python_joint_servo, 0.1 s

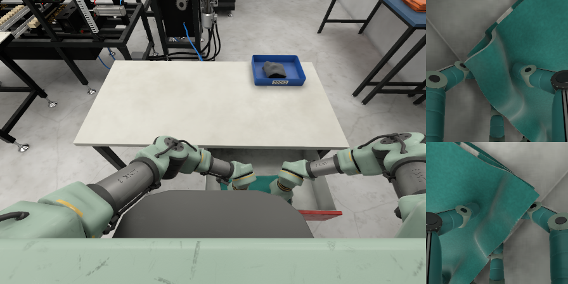R joints 59 40 -126 92 -134 49 60, 315 -275 686, -11 0 -99, -99 0 11, 47, tips 0 -32 147, 27 15 147, -27 16 146. L joints 53 -11 -122 62 -127 66 70, 311 -103 686, -11 0 -99, 99 0 -11, 39, tips 0 29 145, 23 -13 145, -23 -13 145. Torso joints 489. Base. Head 0 57. Camera 96 -3 1511, 54 0 -84, 0 -100 0
right.servo_j([1.033, 0.695, -2.207, 1.601, -2.335, 0.851, 1.048])
right.gripper.move(0.047)
right.move_thumb(0.000, -0.032, 0.147)
right.move_index(0.027, 0.015, 0.147)
right.move_middle(-0.027, 0.016, 0.146)
left.servo_j([0.927, -0.194, -2.125, 1.080, -2.212, 1.147, 1.216])
left.gripper.move(0.039)
left.move_thumb(0.000, 0.029, 0.145)
left.move_index(0.023, -0.013, 0.145)
left.move_middle(-0.023, -0.013, 0.145)
torso.move(0.489)
base.move(0.000, 0.000, 0.000)
head.move(0.000, 1.000)

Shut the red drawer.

right.servo_j([1.084, 0.752, -2.193, 1.714, -2.325, 0.939, 1.009])
right.gripper.move(0.051)
right.move_thumb(0.000, -0.033, 0.147)
right.move_index(0.029, 0.016, 0.147)
right.move_middle(-0.030, 0.017, 0.147)
left.servo_j([0.996, -0.164, -2.105, 1.211, -2.190, 1.203, 1.245])
left.gripper.move(0.049)
left.move_thumb(0.000, 0.033, 0.147)
left.move_index(0.028, -0.017, 0.147)
left.move_middle(-0.029, -0.016, 0.147)
